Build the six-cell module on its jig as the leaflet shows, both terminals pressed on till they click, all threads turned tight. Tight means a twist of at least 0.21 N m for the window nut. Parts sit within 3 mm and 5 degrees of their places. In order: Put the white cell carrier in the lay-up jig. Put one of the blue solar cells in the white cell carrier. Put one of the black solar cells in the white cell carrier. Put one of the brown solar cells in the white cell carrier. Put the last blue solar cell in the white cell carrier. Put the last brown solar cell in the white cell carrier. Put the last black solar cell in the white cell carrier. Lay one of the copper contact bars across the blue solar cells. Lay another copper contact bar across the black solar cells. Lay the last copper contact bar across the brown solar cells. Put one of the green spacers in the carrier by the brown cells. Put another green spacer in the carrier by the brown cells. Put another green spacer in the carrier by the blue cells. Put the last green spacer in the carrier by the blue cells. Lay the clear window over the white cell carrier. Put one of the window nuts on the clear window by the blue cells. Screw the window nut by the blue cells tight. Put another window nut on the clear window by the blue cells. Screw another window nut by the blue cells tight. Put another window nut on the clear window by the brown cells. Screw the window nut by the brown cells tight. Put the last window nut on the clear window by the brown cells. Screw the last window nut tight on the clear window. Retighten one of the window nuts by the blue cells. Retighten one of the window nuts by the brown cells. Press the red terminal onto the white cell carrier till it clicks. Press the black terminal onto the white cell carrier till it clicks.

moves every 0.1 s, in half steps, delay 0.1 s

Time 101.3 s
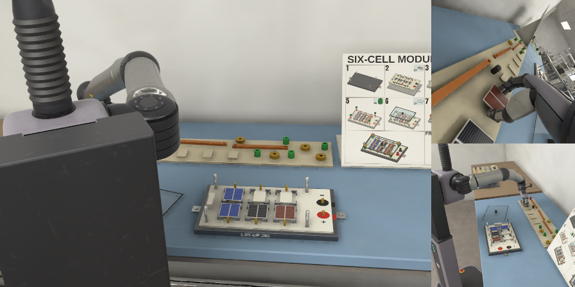C527 R435669579503600499599497484042t512511605i521565606m505565606r492534555e453594530

Rt501506499m500498499r500500498
Rt501507499
Rt501507499i500497499m500497499r500500497
hold
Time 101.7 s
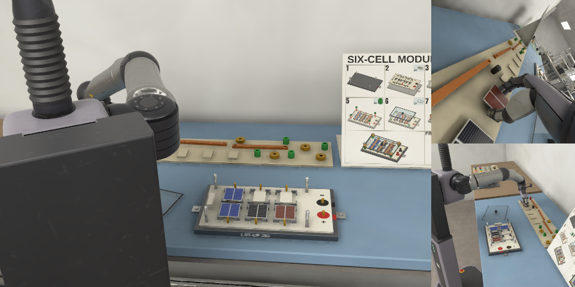C527 R435669579503600499599497484041t513513604i520566606m505566605r492534553e453594530

Rt500505500r500500498
Rr500501498
hold
hold
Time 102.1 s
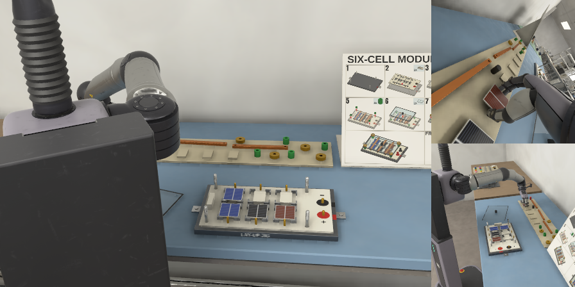C527 R435669579503600499599497484041t513512605i520565605m505565605r492535550e453594530

R499476497
R499452497
R499418497
R499396497
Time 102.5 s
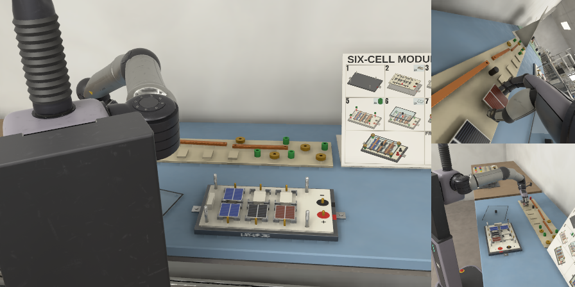C527 R435663579503600500599497485041t513512605i520565605m505565605r492535550e454591530

R499394497
R499408497
R498440496
hold
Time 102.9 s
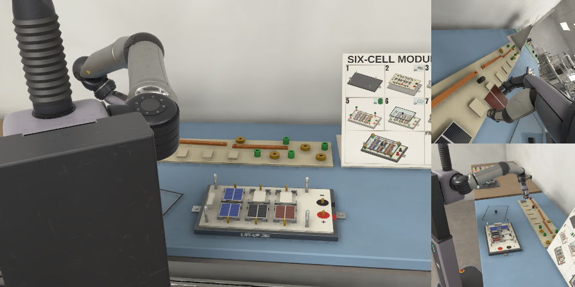C527 R435649579503600500599497485041t513512605i520565605m505565605r492535550e457582529

hold
R498494499
Rt499506499
hold
